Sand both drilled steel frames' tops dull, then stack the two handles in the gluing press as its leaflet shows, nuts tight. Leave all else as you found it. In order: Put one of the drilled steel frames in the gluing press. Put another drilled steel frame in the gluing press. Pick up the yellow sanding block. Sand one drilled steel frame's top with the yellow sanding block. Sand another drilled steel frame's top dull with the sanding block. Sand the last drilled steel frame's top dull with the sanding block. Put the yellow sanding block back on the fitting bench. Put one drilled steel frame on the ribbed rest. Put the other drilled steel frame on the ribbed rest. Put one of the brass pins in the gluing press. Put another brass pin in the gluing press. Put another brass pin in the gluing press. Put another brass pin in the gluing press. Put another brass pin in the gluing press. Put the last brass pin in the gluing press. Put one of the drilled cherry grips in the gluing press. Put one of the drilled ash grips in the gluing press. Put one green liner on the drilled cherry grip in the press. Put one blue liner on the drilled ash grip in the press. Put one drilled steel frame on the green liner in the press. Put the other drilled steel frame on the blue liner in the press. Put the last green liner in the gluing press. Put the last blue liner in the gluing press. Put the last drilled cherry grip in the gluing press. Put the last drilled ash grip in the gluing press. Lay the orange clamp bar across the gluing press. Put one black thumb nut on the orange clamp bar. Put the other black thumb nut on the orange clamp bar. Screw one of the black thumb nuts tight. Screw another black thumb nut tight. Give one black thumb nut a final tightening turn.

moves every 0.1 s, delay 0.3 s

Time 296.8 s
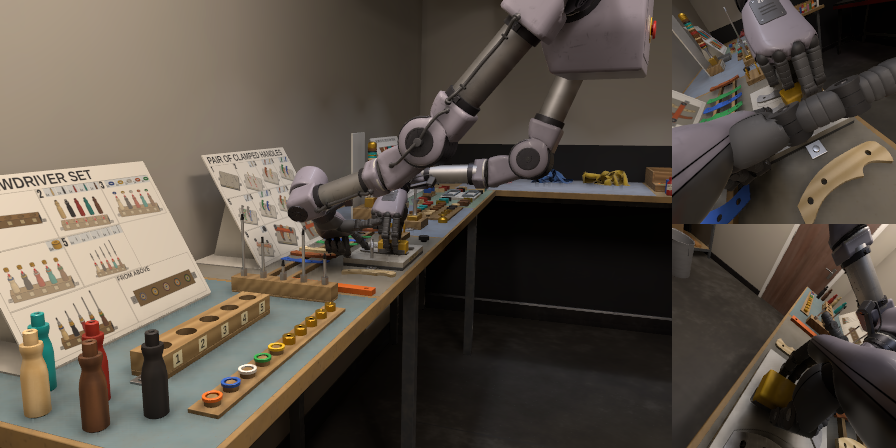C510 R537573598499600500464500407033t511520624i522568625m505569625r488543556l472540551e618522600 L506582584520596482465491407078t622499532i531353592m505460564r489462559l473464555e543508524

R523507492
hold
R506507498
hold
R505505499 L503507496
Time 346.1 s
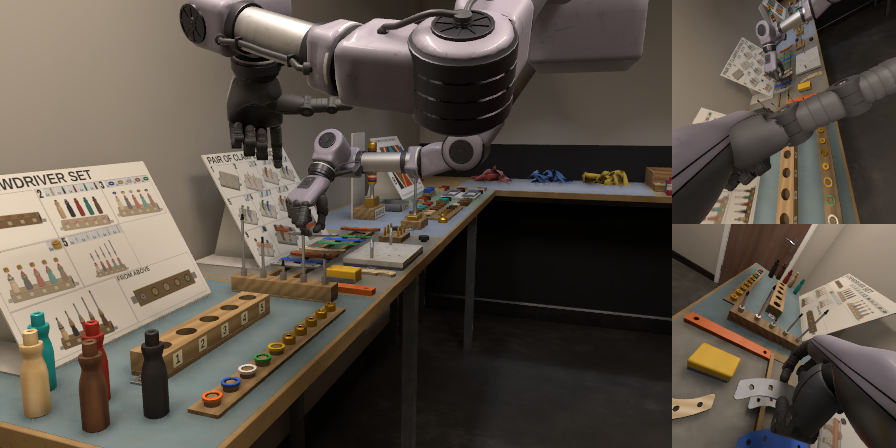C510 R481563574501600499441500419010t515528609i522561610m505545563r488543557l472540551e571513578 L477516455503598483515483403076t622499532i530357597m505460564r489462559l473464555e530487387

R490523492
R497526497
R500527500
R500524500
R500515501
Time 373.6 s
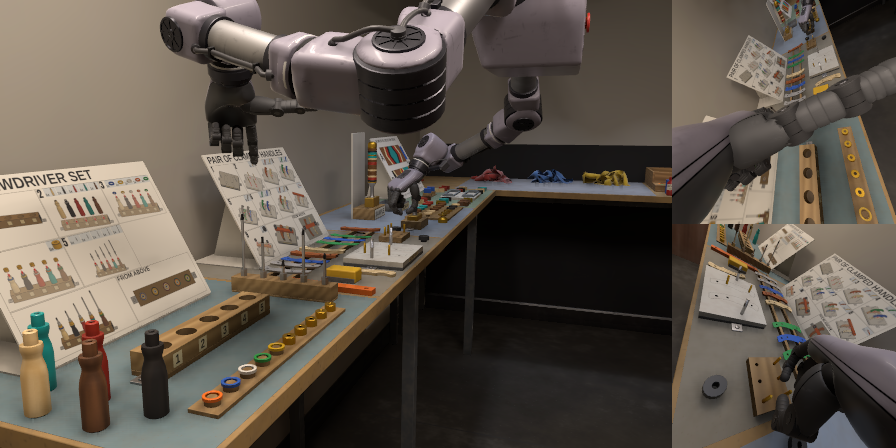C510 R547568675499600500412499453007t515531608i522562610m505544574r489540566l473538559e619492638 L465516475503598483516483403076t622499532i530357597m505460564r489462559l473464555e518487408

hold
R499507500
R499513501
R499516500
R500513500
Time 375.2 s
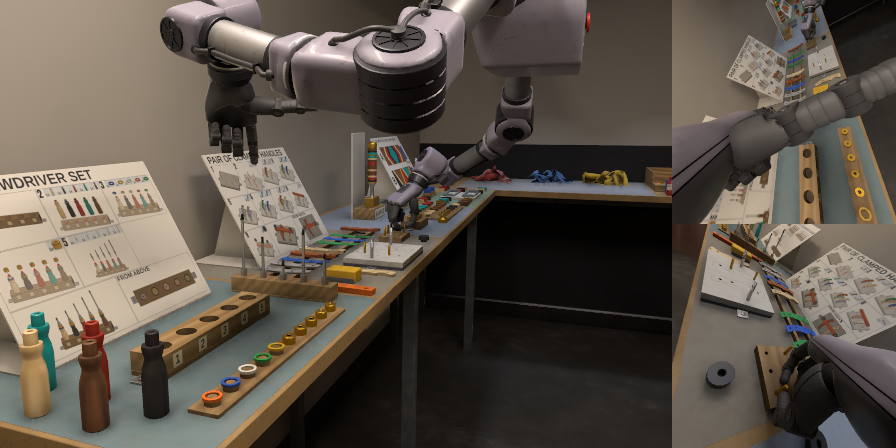C510 R547578675500600500412500453001t515535608i522558610m505544574r489540566l473538559e613498635 L465516475503598483516483403076t622499532i530357597m505460564r489462559l473464555e518487408

Rt500500499i500499499
Rt501502498i500497497m500500499r500500499l500500499
Rt502505497i500495496m500500497r500500497l500500497
Rt501506497
Rt501506497i500494497m500500497r500500497
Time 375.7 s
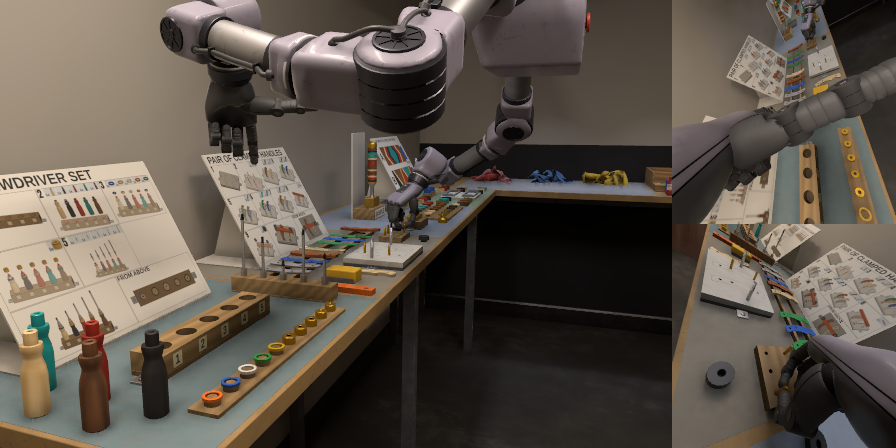C510 R546577675500600500412500453000t515536609i521553610m505544574r489540566l473538559e613498635 L465516475503598483516483403076t622499532i530357597m505460564r489462559l473464555e518487408

R500497500t501506498m500500497r500500497l500500498
R500484500m500500497l500500498
R501469500m500500497r500500497l500500498
R500457495m500500497r500501497l500501498
R498454486499498500500
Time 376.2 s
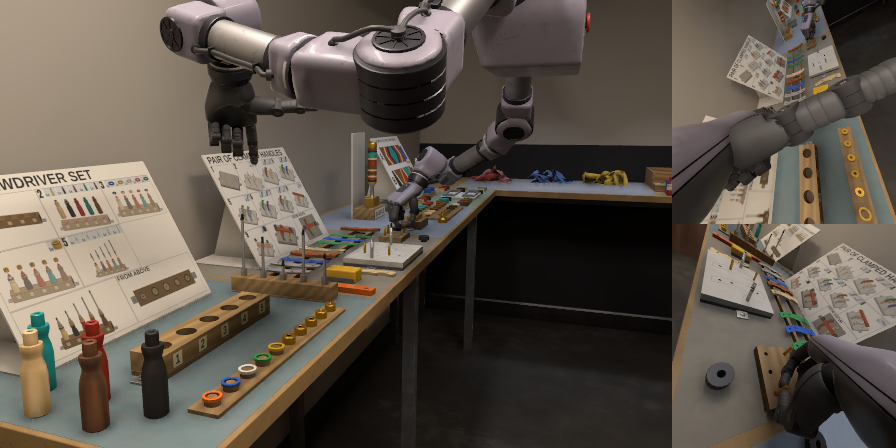C510 R546577675500600500412500453000t515537608i521553609m505544569r489540561l473538556e614498635 L465516475503598483516483403076t622499532i530357597m505460564r489462559l473464555e518487408

R495466469499495500500m500500497r500501498l500501498
R492481455499493500500
R491494445499492500500
R491499446499491500500m500501498r500501499l500501499
R491500446499491500500
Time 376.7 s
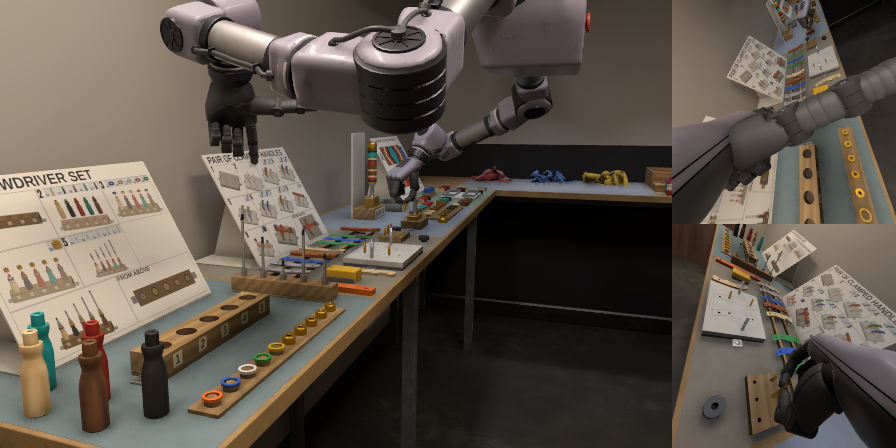C510 R545558666500600501414501449000t515537608i521553609m505544565r488541557l473539553e626484642 L465516476503599483516483403076t622499532i530357597m505460564r489462559l473464555e518487408

R490501445499492500500
R490500445500492501500
R490500444500491501500
R491500446499492500500
R490500446499492500500
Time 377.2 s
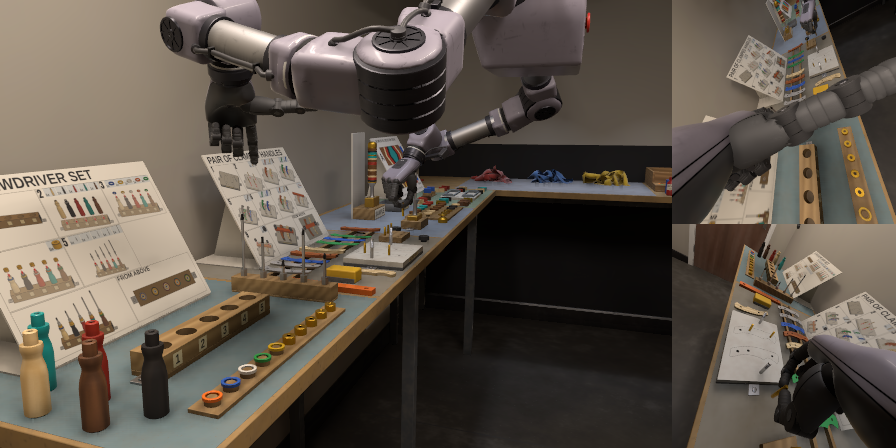C510 R541557638501600501422501437000t515537608i521553609m505545563r488542556l472540551e630485639 L465516475503598483516483403076t622499532i530357597m505460564r489462559l473464555e518487408

R491500446499492500500
R491500448499492500500
R492506456499493500500
R494514468500495500500
R497521482500497500500
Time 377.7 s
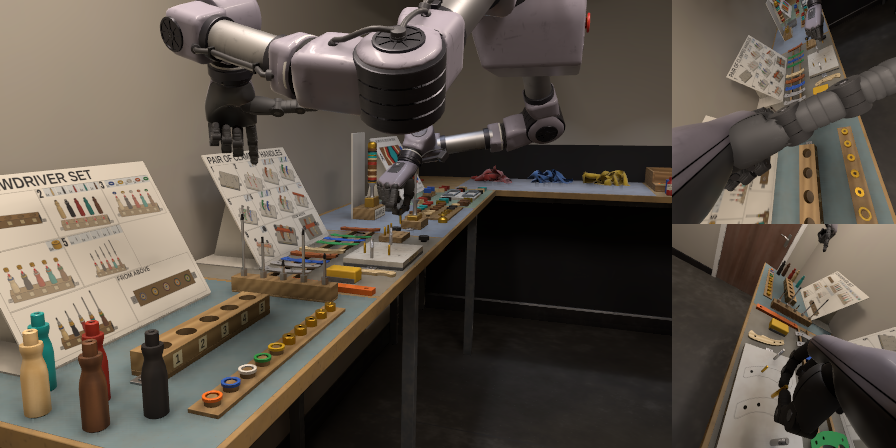C510 R537557610500600501432500426000t515537608i521553609m505545563r488542556l472540551e629499627 L465516475503598483516483403076t622499532i530357597m505460564r489462559l473464555e518487408

R499526493
R500526499
R500524500
R500515500
hold
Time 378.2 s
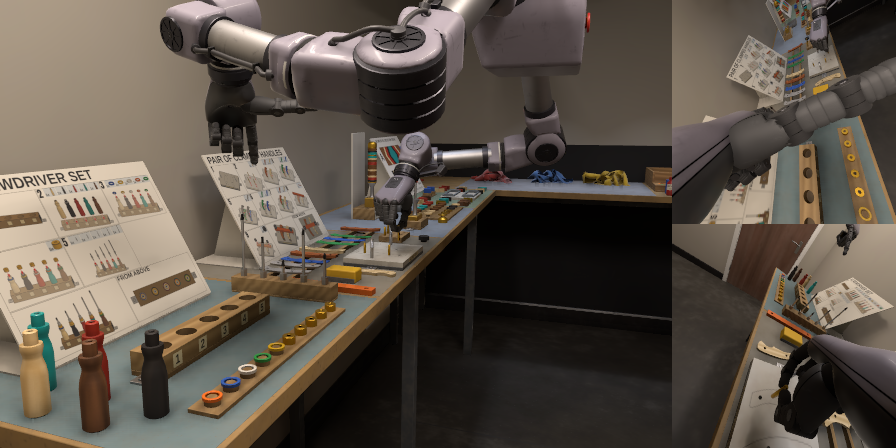C510 R535566598500600500437500422000t515537608i521553609m505545563r488542556l472540551e626511612 L465516475503598483516483403076t622499532i530357597m505460564r489462559l473464555e518487408

hold
hold
R502502497
R503505494
R502505494
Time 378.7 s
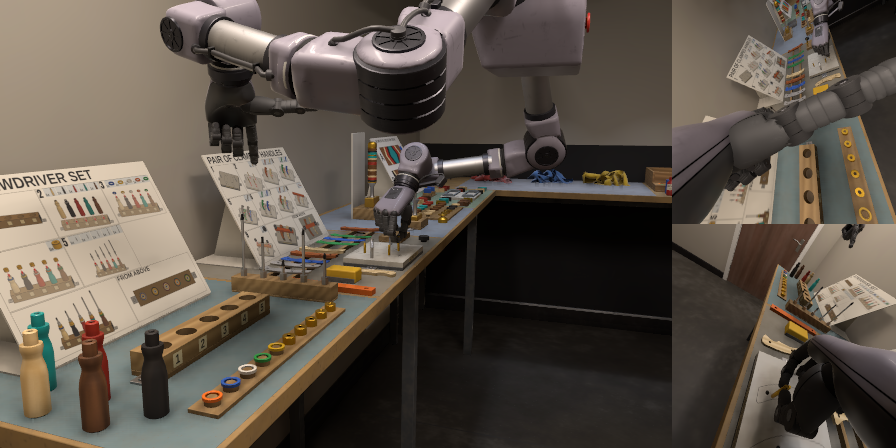C510 R535571598500600500437500422000t515537608i521553609m505545563r488542556l472540551e625514608 L465516475503599483516483403076t622499532i530357597m505460564r489462559l473464555e518487408

R499504497
R498504500
R499504500
R500503500
R500501500
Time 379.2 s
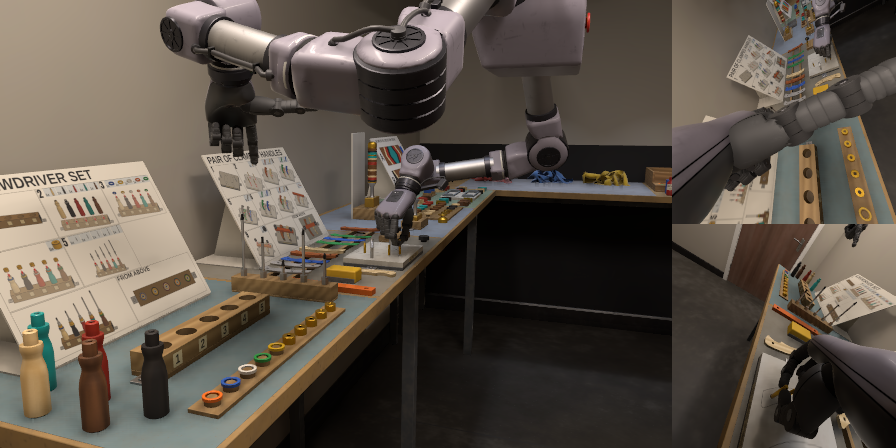C510 R535573596500600500437500422000t515537608i521553609m505545563r488542556l472540551e625514606 L465516475503598483516483403076t622499532i530357597m505460564r489462559l473464555e518487408

hold
hold
R501503500
R501505501
R501505500
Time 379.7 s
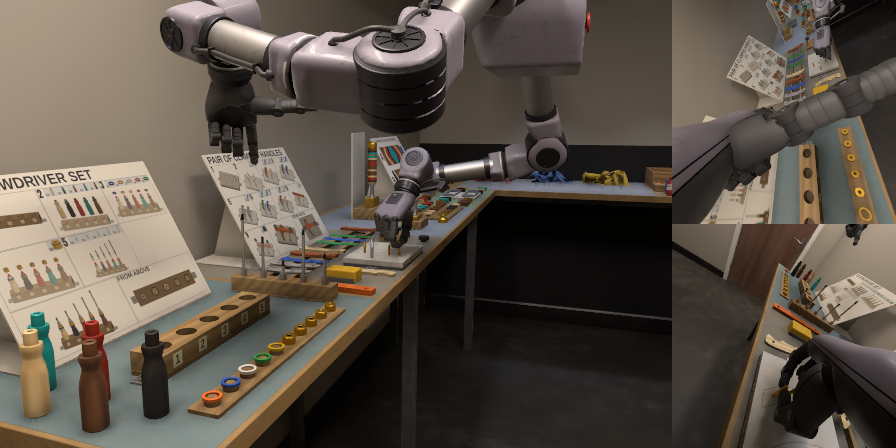C510 R535574596500600500437500422000t515537608i521553609m505545563r488542556l472540551e625515605 L465516475503598483516483403076t622499532i530357597m505460564r489462559l473464555e518487408

hold
hold
hold
Rt501503499i500497499
Rt500500499i500499500
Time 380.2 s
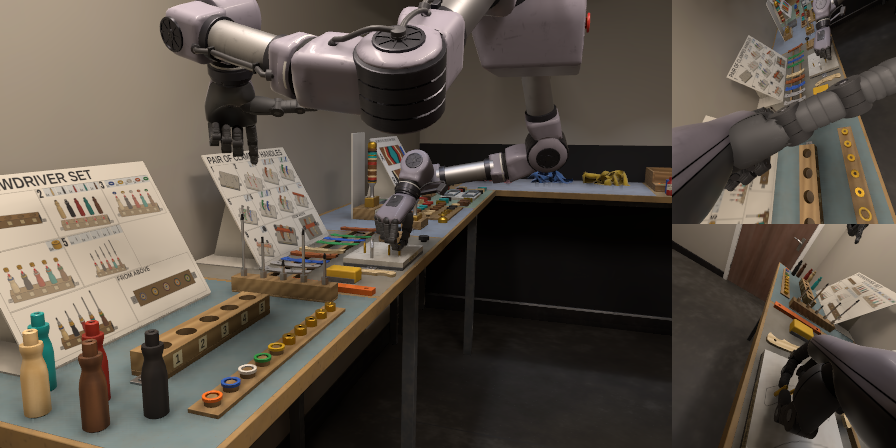C510 R535576596500600500437500422000t515537608i521553609m505545563r488542556l472540551e625515605 L465516475503598483516483403076t622499532i530357597m505460564r489462559l473464555e518487408

Rt500499500i500501500
Rt500499500
Rt500499500i500501500
Rt500499500i500501500
Rt500495500i500506499m500500501
Rt501493500i501508500m500499505r500499505l500499504
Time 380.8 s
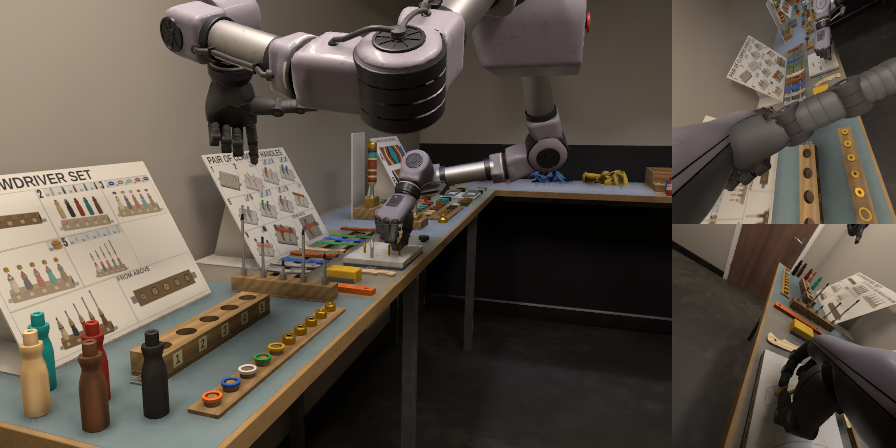C510 R536576596500600500437500422000t515536608i521554610m505545563r488542556l472540551e625515605 L465516475503598483516483403076t622499532i530357597m505460564r489462559l473464555e518487408

Rt501495500m500500506r500498506
Rt500499500m500500506r500498507l500499505
Rm500500506r500499505l500499504
Rm500499505l500499504
R500492500r500500502
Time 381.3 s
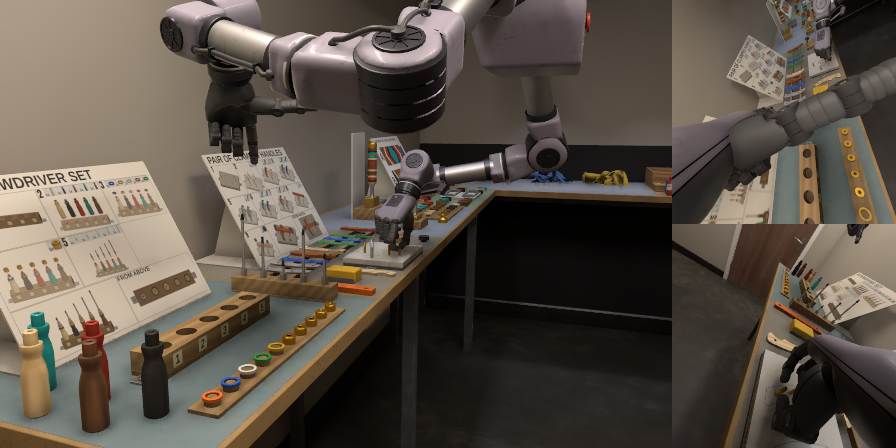C510 R536576596500600500437500422008t515530608i522561610m505544567r488541560l473539554e625515605 L465516475503598483516483403076t622499532i530357597m505460564r489462559l473464555e518487408

R500478500m500500502
R500468508500501499500
R499467522500503499500
R498474536500506500500
R498487546499508500500
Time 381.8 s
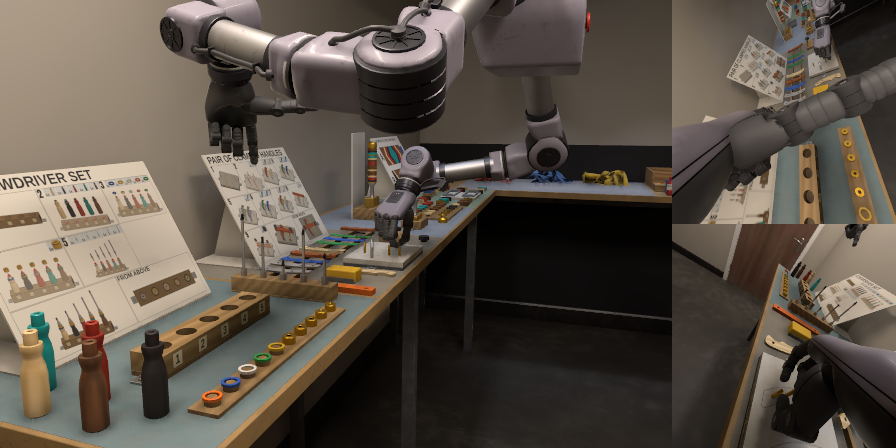C510 R535572596500600500437500422007t515531608i522562610m505543574r489540566l473538559e625514607 L465516475503598483516483403076t622499532i530357597m505460564r489462559l473464555e518487408

R498497551499509500500
R498500552500509500500
R498500553501509500500
R498500553501509500500
R498501553501509501500
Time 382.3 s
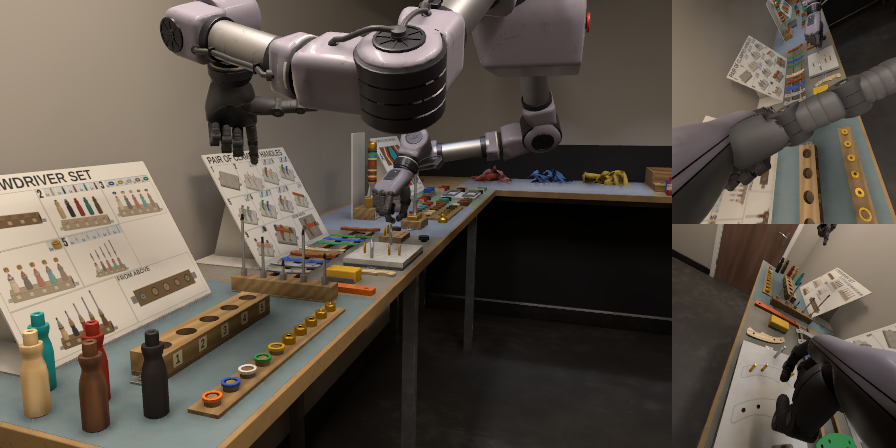C510 R534562614500600499429500429007t515531608i522562610m505544574r489540566l473538559e626503624 L465516475503599483516483403076t622499532i530357597m505460564r489462559l473464555e518487408

R498501553501509500500
R498501551500509500500
R498500552500509500500
R498505546501508500500
R498513538501507500500
